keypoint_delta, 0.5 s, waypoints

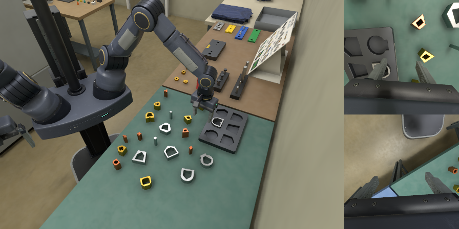R -510 567 380, 0 100 0, 83 0 55, 110. L 135 728 681, 0 100 0, -81 0 59, 68. Base. Camera 807, 0 72 69, 100 1 0

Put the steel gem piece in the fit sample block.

R499500500501500499501500499 L338518479520500521480501481 B500500500
